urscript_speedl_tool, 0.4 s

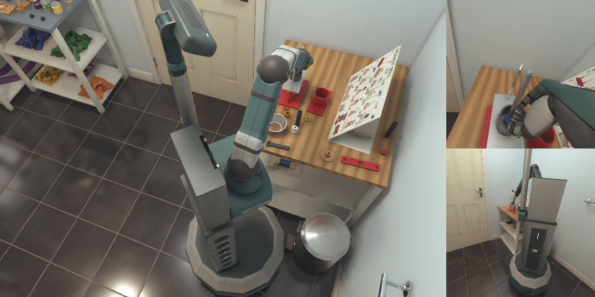R 281 1197 1116, -23 95 19, 78 7 62, 18, tips 15 24 124, 15 68 125, 7 44 66. Base. Camera 2125, -5 86 51, 100 6 0

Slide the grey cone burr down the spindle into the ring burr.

speedl(in_tool([-0.001, -0.001, -0.012, 0.00, 0.00, 0.00]), a=5)
rq_move(247)
set_thumb([0.000, 0.000, 0.000])
set_index([0.000, 0.000, 0.000])
set_middle([0.000, 0.003, -0.005])
set_base([0.000, 0.000, 0.000])
